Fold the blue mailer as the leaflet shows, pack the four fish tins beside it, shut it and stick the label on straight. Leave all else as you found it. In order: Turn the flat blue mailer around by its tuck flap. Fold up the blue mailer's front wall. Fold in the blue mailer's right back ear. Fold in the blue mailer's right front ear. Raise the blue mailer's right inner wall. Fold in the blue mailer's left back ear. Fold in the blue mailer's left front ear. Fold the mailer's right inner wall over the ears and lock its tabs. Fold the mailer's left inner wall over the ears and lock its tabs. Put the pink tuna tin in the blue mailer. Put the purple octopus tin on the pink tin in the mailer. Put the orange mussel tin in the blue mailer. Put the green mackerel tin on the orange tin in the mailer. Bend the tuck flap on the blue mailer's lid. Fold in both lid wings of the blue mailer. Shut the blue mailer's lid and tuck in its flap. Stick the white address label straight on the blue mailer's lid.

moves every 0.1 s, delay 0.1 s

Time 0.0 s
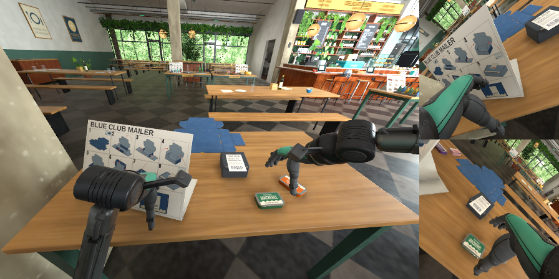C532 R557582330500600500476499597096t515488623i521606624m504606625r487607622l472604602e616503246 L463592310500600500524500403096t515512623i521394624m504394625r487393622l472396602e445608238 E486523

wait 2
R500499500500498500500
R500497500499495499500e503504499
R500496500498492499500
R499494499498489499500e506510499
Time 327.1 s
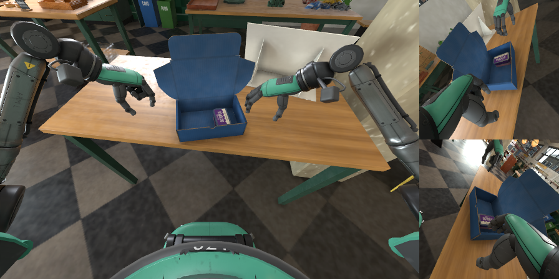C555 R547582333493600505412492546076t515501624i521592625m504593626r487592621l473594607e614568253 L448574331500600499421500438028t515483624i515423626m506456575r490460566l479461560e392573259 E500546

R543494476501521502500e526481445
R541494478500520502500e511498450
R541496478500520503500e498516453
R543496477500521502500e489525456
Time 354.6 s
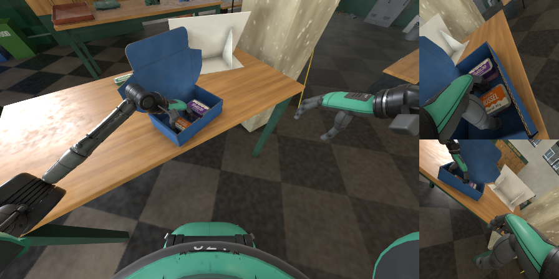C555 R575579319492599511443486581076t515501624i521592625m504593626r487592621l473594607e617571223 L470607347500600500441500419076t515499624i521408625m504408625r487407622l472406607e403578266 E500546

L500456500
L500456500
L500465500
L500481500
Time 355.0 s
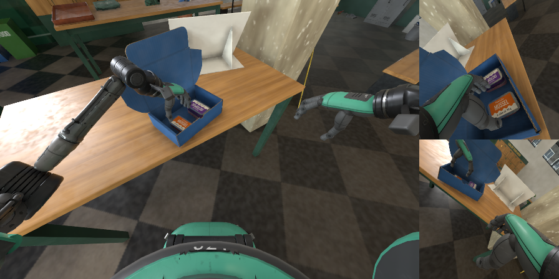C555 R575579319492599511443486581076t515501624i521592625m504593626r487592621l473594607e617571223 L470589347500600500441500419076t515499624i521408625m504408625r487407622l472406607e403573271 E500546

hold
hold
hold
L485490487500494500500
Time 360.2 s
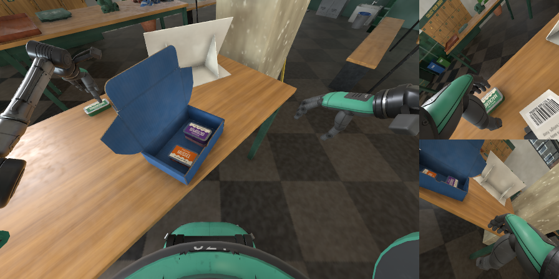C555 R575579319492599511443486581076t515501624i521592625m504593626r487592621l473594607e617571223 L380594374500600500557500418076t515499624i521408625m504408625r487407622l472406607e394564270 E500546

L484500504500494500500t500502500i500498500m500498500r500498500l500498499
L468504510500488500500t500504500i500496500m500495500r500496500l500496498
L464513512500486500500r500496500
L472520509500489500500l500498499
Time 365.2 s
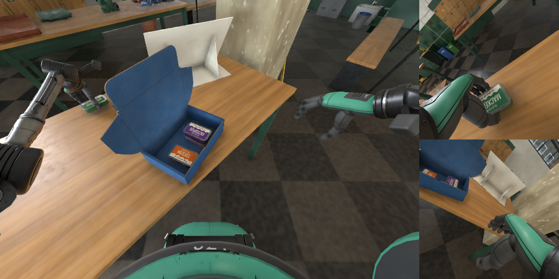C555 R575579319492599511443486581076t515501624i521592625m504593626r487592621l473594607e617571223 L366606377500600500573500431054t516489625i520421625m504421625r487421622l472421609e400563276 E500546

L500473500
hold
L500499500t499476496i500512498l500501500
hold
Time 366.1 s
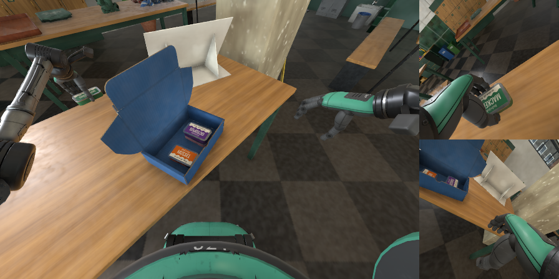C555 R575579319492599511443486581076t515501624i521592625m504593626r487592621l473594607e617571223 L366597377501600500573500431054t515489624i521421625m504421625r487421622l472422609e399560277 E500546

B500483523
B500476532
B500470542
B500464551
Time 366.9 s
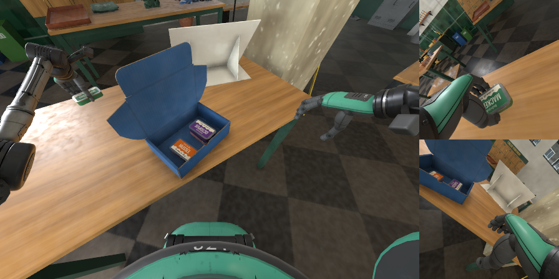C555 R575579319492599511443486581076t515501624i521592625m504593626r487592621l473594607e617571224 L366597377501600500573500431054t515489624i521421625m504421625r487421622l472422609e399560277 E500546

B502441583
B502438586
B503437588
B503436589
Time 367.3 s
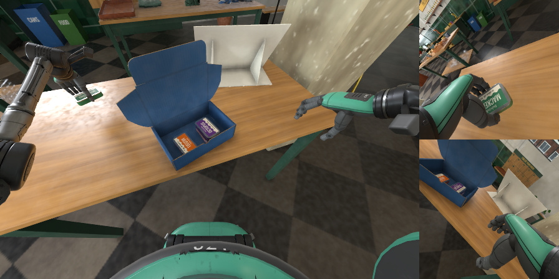C555 R575579319492599511443486581076t515501624i521592625m504593626r487592621l473594607e617571224 L366597377501600500573500431054t515490625i521421625m504421625r487421622l472422609e399560277 E500546

B503437589
B502437587
B502439585
B502442581
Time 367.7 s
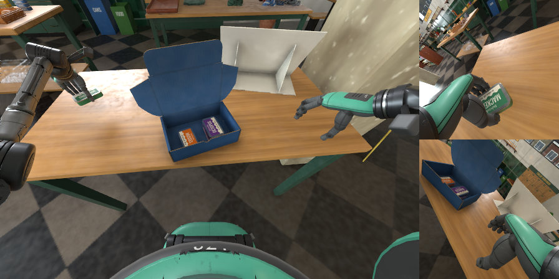C555 R575579319492599511443486581076t515501624i521592625m504593626r487592621l473594607e617571224 L366597377501600500573500431054t515490625i521421625m504421625r487421622l472422609e399560277 E500546

B502446577
B502450571
B501455564
B501460555
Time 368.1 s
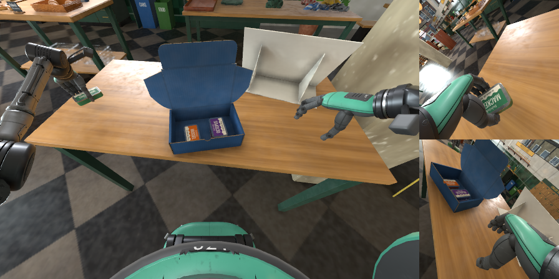C555 R575579319492599511443486581076t515501624i521592625m504593626r487592621l473594607e617571224 L366597377500600500573500431054t515490625i521421625m504421625r487421622l472422609e398560277 E500546

B500466547
B500472538
B499480529
B499487519
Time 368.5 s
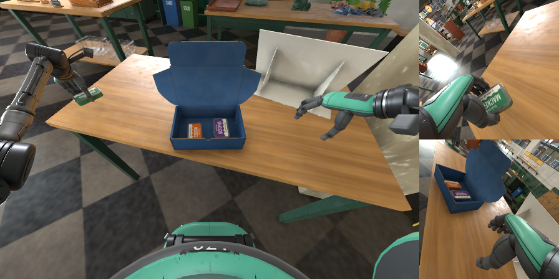C555 R575579319492599511443486581076t515501624i521592625m504593626r487592621l473594607e616571223 L366597377500600500573500431054t515490625i521421625m504421625r487421622l472422609e398560277 E500546

hold
hold
hold
hold
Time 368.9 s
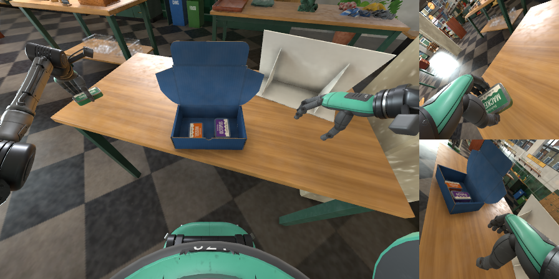C555 R575579319492599511443486581076t515501624i521592625m504593626r487592621l473594607e617571223 L366597377501600500573500431054t515490625i521421625m504421625r487421622l472422609e399560277 E500546

hold
L518497492500510500500
L535496484500520500500
L546496479500525500500t500476497l499501500
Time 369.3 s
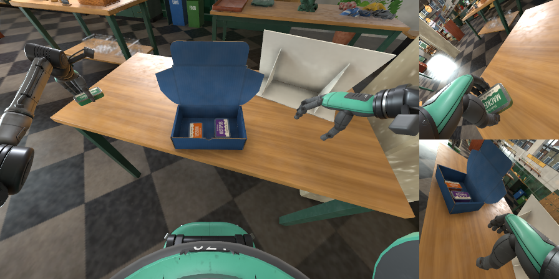C555 R575579319492599511443486581076t515501624i521592625m504593626r487592621l473594607e617571223 L373597374500600500564500423054t514490625i521421625m504421625r487421622l472422609e396564271 E500546

L547496479500525500500
L547496480500526500500
L547496480500526500500
L547496480500526499500
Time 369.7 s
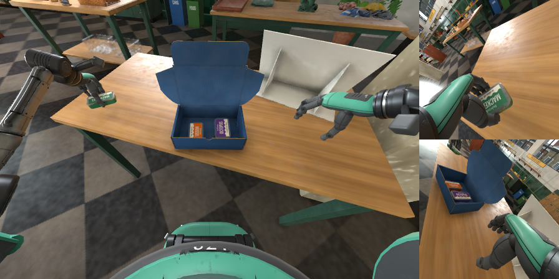C555 R575579319492599511443486581076t515501624i521592625m504593626r487592621l473594607e617571223 L391595367499600501533501406054t515490625i521421625m504421625r487421622l471422609e390568261 E500546

L547497479499526499500t500476496l501502500
L546496479499526499500e492499487
L547496480499526499500
L547496480500526499500
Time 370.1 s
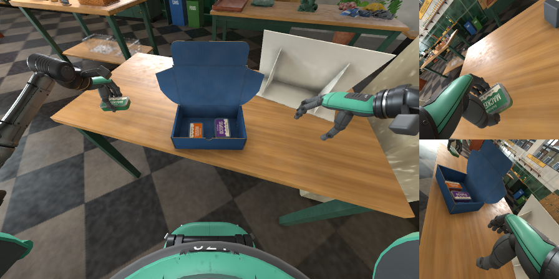C555 R575579319492599511443486581076t515501624i521592625m504593626r487592621l473594607e617571223 L407594360500600500503500400054t515489625i521421625m504421625r487421622l472422609e388569257 E500546

L547497480500526499500
L547496480500526500500
L547496480500526500500
L547496480500526500500
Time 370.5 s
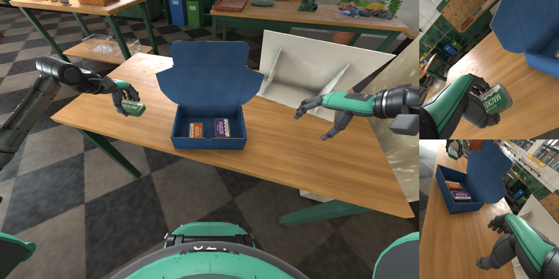C555 R575579319492599511443486581076t515501624i521592625m504593626r487592621l473594607e617571223 L428593351500600501464501407054t515489625i521421625m504421625r487421622l472422609e387569254 E500546

L547496480499526499500
L547495481499526499500
L546495484500526499500
L546495486500526500500
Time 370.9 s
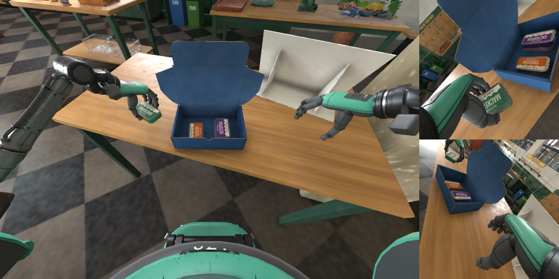C555 R575579319492599511443486581076t515501624i521592625m504593626r487592621l473594607e617571223 L447591343500600500433500425054t515489625i521421625m504421625r487421622l472422609e391571258 E500546

L545494489500525500500
L545494491500525500500
L545494492500525500500
L545494493500525500500
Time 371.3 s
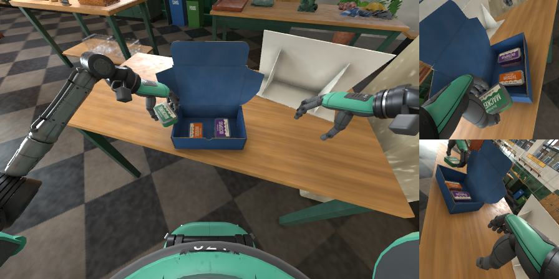C555 R575579319492599511443486581076t515501624i521592625m504593626r487592621l473594607e617571223 L465589340500600500412500453054t515489625i521421625m504421625r487421622l472422609e398573267 E500546

L544495493500525499500
L544500493500525499500
L541509493500524500500
L528529495500516500500
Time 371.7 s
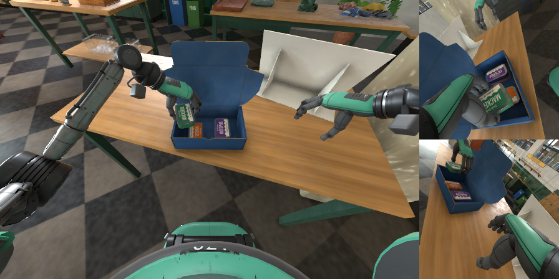C555 R575579319492599511443486581076t515501624i521592625m504593626r487592621l473594607e617571223 L482590337500600500401500486054t515489625i521421625m504421625r487421622l472422609e410573277 E500546

L514544498500508500500
L503540499
L500523499
L499512500
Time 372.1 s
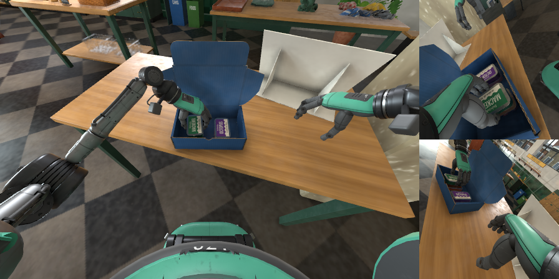C555 R575579319492599511443486581076t515501624i521592625m504593626r487592621l473594607e617571223 L486604336500600500400500493054t515489625i521421625m504421625r487421622l472422609e412577275 E500546

L500511500
L500507500
hold
hold
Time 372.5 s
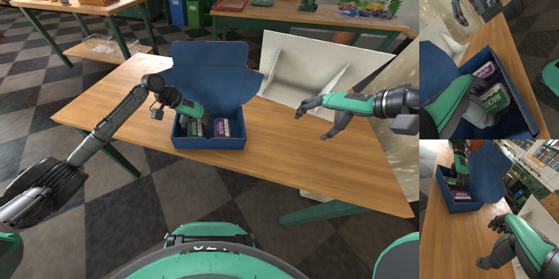C555 R575579319492599511443486581076t515501624i521592625m504593626r487592621l473594607e617571223 L485607336500600500400500493054t515489625i521421625m504421625r487421622l472422609e412578274 E500546

hold
hold
hold
L500499499
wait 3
Lt500488499i500506500m500503500r501502500l500501500
Lt500501500i500501500m500501500r500501500l500500501
Li500499500m500499500r500499500l500499500
Lt500501500i500498500m500498500r500498500l500498500
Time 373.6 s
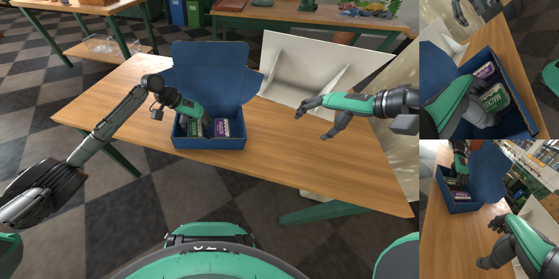C555 R575579319492599511443486581076t515501624i521592625m504593626r487592621l473594607e617571223 L485607336500600500400500493056t515492625i521420625m504420626r487421622l472422610e412578274 E500546

Lt500501500i500497500m500497500r500497500l500497499
Lt500502500i500497500m500497500r500497500l500496500
Lt500507500i500492500m500491500r500491500l500488499
Lt500507500i500490500m500490500r500489500l500487498
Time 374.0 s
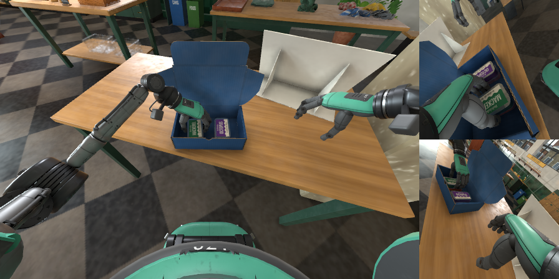C555 R575579319492599511443486581076t515501624i521592625m504593626r487592621l473594607e617571224 L485607336500600500400500493062t515493625i521417625m503417626r487417622l472417609e412578274 E500546

Lt500505500
Lt500501500
hold
hold
hold
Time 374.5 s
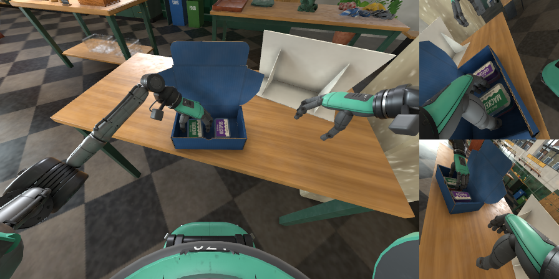C555 R575579319492599511443486581076t515501624i521592625m504593626r487592621l473594607e617571224 L485607336500600500400500493076t515499625i521408625m503408626r487407622l472406607e412578274 E500546

hold
L500490500
L500471501
L500455503
L501449503
L501460502
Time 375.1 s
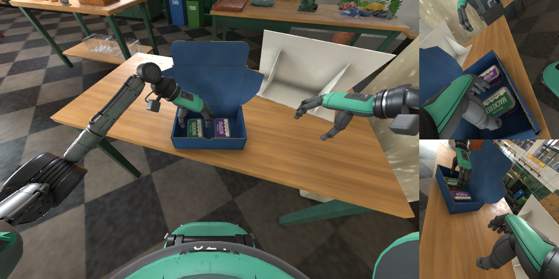C555 R575579319492599511443486581076t515501624i521592625m504593626r487592621l473594607e617571224 L485595337500600500400500493076t515499625i521408625m503408626r487407622l472406607e413574278 E500546

L501479501
L500495500
hold
hold
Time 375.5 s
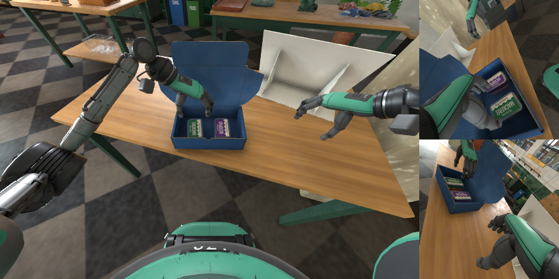C555 R575579319492599511443486581076t515501624i521592625m504593626r487592621l473594607e617571223 L486587337500600500400500493076t515499625i521408625m503408626r487407622l472406607e413572280 E500546

R484486507499504500500t500507500i500494500m500495500r500494500l500490502 L486493502495492495500t500495500i500506500m501505500r500505500l500512502
R470474514498507499500t500512500i500488500m500489500r500488500l500484502 L473488504490484490500t500490500i500511500m501511500r500511500l500518502
R466471516498508499500t500513500i500488500m500488500r500487500l500485501 L469487505489482489500t500489500i500512500m500512500r500512500l500516501
R473478512499507499500t500512500i500488500m500488500r500488500l500490500 L476491504491486491500t500490500i500512500m500512500r500512500l500506500
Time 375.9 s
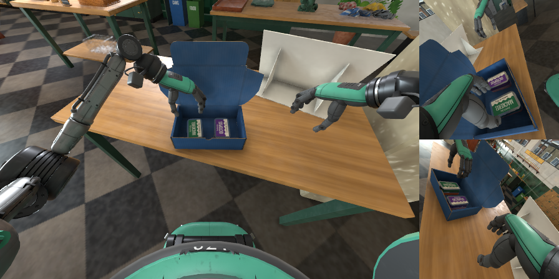C555 R566572323494599510449489585056t515512624i521582625m504583626r487582621l473579609e622560233 L478583338511599491403509476058t515490625i521418625m504417626r487417622l472422609e409573276 E500546

R479482510500506500500t500510500i500494500m500489500r500495500l500496500e511459520 L482491503493489493500t500490500i500510500m500511500r500511500l500503500
R481483509499506500500t500502500i500495500m500494500r500495500l500498500e505473523 L483491502494489493500t500491500i500505500m500506500r500505500
R480481510499506501500t500502500i500496500m500496500r500496500e493498534 L480491503493488492500t500501500m500501500r500504500
R475479512499506501500t500499500i500499500 L478491503492487491500t500495499i500505499m500503499
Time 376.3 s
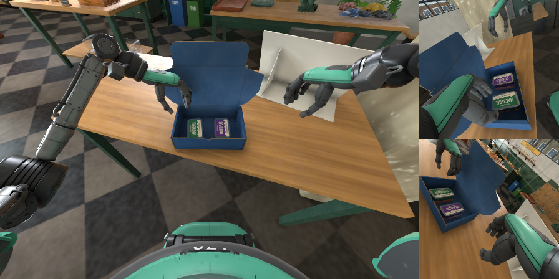C555 R558565327495599509456490589040t515519624i521574625m504573626r487574621l473575609e624551243 L471580339523596485410516460040t515481625i521426625m504426626r487426622l472425609e404574272 E500546

R472478514499507500500t500507499i500497499m500497499 L475490504491486491500t500498500i500502500m500502500
R467473516499508499500t500501500i500499500m500499500 L472488505490484489500t500493499i500502500m500502499
R463469518498509499500t500508499i500495499m500498499 L469486506488481488500t501487497i500506499m500504499
R459467520498510499500t500499500i500500501m500501500 L467485507487479487500t499500500i500499500m500499500
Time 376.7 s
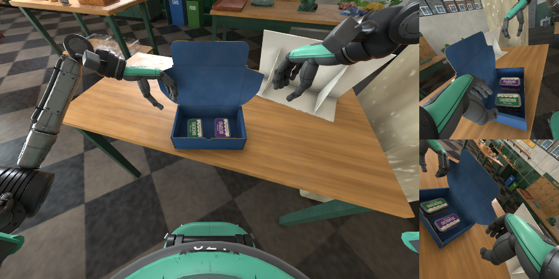C555 R545554333496600507466492594033t515523624i521571625m504571625r487572621l473575609e613556265 L461575341541589479424521439029t515474623i521430625m504429625r487428622l472425609e399574266 E500546

R458469522498510499500 L468485510487479486500t500504501
R457472524499510499500t500497501 L470485513487479486500m500498501
R458475527499510499500e456475543 L472485515487479486500
R458477528499510499500e458470536 L474485517487479486500
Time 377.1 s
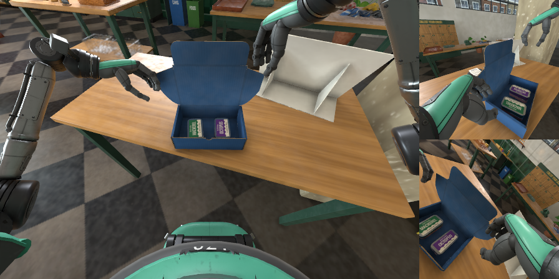C555 R528543342498600504479496598035t515521624i521572626m504572625r487572621l473575609e594549287 L450568346563575480450520416035t515478624i521428625m504428626r487428622l472425609e396574261 E500546

R458478529498509499500e461463529 L475486519487479486500
R458478530499509500500e458464524 L476486521487479486500
R459478530499510500500e453467520 L477485522487479487500
R458479530499510500500e449470516 L478485521487479487500
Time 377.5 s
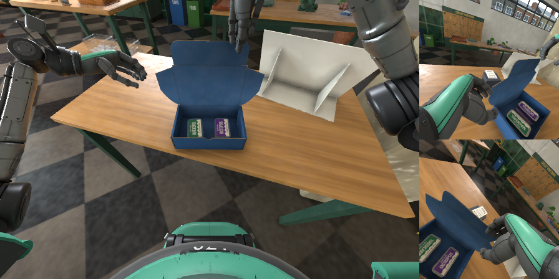C555 R511534354500600501493499600035t515521625i521572626m504572625r487572621l473575609e577535297 L441562354581558489479510403035t515478624i521428625m504428626r487428622l472425609e394574260 E500546

R461483528499509500500e454467510 L479486520488480487500
R474497519e475479504 L486491513493487491500
R490513508e497498500
R501524501 L501499500500499500500
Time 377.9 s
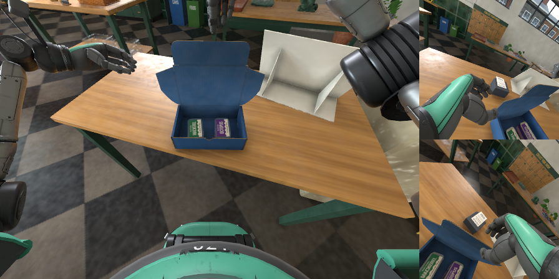C555 R500531361501600500501500600035t515521625i521572626m504572625r487572621l473575609e565525300 L436558360589546499498500400035t515478624i521428625m504428626r487428622l472425609e394573260 E500546

R503526500500500501500
R502526500
R499524500
R500515500
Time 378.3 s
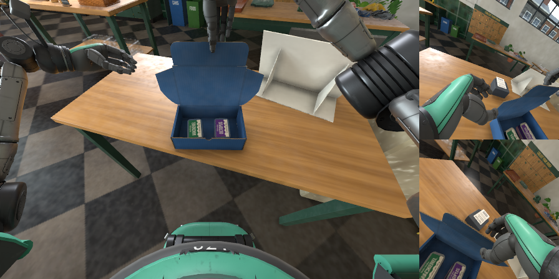C555 R500543361500600500501500600035t515521625i521572626m504572625r487572621l473575609e567533299 L436558360588547499499500400035t515478624i521428625m504428626r487428622l472425609e393573260 E500546

hold
R501500500
hold
hold
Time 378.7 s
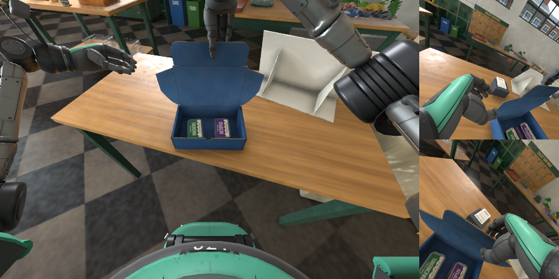C555 R501544362500600500501500600035t515521625i521572626m504572625r487572621l473575609e568534299 L436558360588547499499500400035t515478624i521428625m504428626r487428622l472425609e393573260 E500546

hold
Rt500504499i500495499m500498500r500498500l500498500
Rt500506499i500493499m500495500r500496500l500495500
Rt500505500i500494500r500496500
Rt500503500i500496500m500495500r500496500l500495500
Rt500503500i500496500m500495500r500496500l500495500
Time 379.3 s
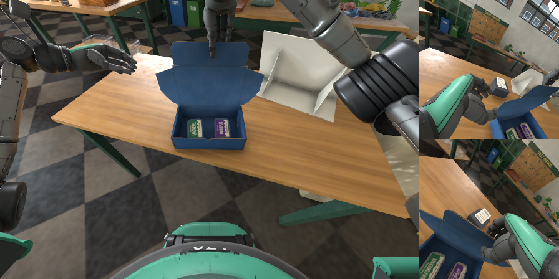C555 R500544362500600500501500600025t515527624i521565625m504567625r487568621l472570609e568534299 L436558360588547499499500400035t515478624i521428625m504428626r487428622l472425609e393573260 E500546

Rt500504500i500495500m500495500r500496500l500495500
Ri500495500m500495500r500496500l500495500
Rt500503500i500495500m500495500r500496500l500495500
Rt500504500i500495500m500495500r500496500l500495500
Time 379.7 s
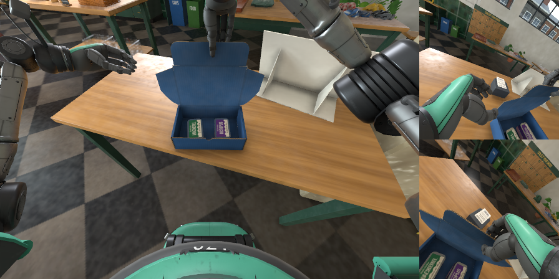C555 R500544362500600500501500600015t515530624i521560625m504561625r487563621l472564609e568534299 L436558360588547499499500400035t515478624i521428625m504428626r487428622l472425609e393573260 E500546

Ri500495500m500495500r500496500l500495500
Rt499504500i500495500m500495500r500496500l500494500
Rt499504500i500494500m500495500r500496500l500494500
Rt500504500m500495500r500495500l500495500
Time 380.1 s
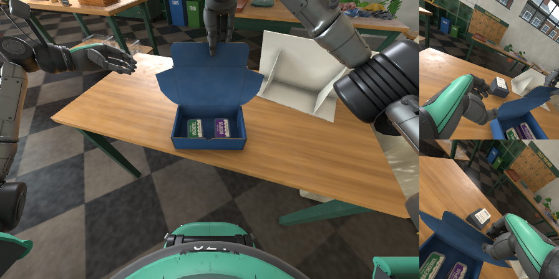C555 R500544362500600500501500600005t515535624i521554626m504555625r487558621l472557609e568534299 L436558360588547499499500400035t515478624i521428625m504428626r487428622l472425609e393573260 E500546

Rt500504500r500495500
Rt501504499i499495498m500499499r500494500l501496500
Rt502515495i499490496m500497498r500493500l501496500
Rt503524489i498485493m501494496r500494500
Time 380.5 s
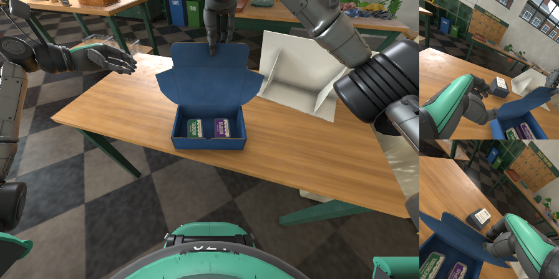C555 R501544362500600500501500600000t515537625i521551626m504552625r487552622l472552610e568534299 L436558360588547499499500400035t515478624i521428625m504428626r487428622l472425609e393573260 E500546

Rt503527487i498484493m501493496r501496498
Rt503527487i500484493r501494497l500498499
Rm500494497
Rr501496498
